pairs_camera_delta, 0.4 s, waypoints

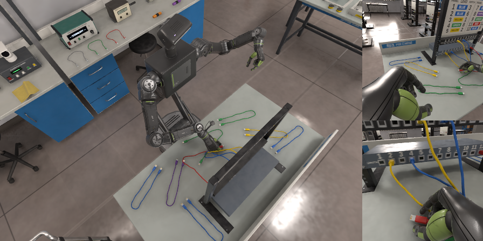R 272 178 1386, 68 28 68, 23 80 -56, 13, tips 15 26 125, 15 65 125, 6 44 74, -10 40 66, -21 39 59. L 466 -361 1367, -49 71 51, -56 -70 44, 14, tips 15 -27 124, 15 -67 126, 6 -43 74, -10 -41 66, -22 -40 59. Base. Camera 1322, -6 -49 -87

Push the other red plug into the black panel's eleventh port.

R: position x=-6 y=+3 z=+0 rotation rx=-0.1 ry=-0.3 rz=+0.3 grip=-2 thumb thumb_x=-6 thumb_y=+3 thumb_z=-1 index index_x=+0 index_y=-2 index_z=+0 middle middle_x=+0 middle_y=+0 middle_z=-1 ring ring_x=+0 ring_y=+0 ring_z=-1 little little_x=+0 little_y=+0 little_z=+0 | L: position x=+0 y=+0 z=+0 grip=+1 thumb thumb_x=+0 thumb_y=+0 thumb_z=+0 index index_x=+0 index_y=+0 index_z=+0 middle middle_x=+0 middle_y=+0 middle_z=-1 ring ring_x=+0 ring_y=+0 ring_z=+0 little little_x=+0 little_y=+0 little_z=+0 | base forward=+0 left=+0 turn_left=+0.0
